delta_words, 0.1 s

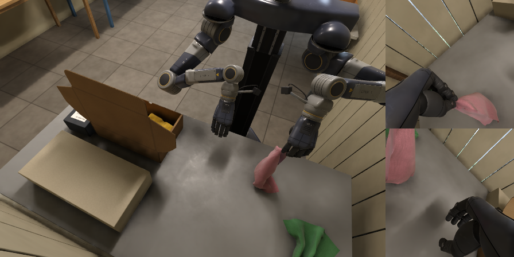R 162 740 534, 0 100 0, -24 0 -97, 36, tips 15 21 124, 21 72 125, 4 73 125, -13 73 121, -28 75 110. L 343 624 369, 0 100 0, 46 0 89, 0, tips 13 -42 124, 21 -50 126, 5 -49 126, -13 -47 122, -28 -49 109. Base. Camera 1642, 3 81 59, 100 -4 0

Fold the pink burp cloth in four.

R right 7 up 1 near 4t500500500i500500500m500499500r500500500l500499500 L right 20 down 5 near 9 cw 1t507463479i497522490m500512493r500500500l500499500 B500500500
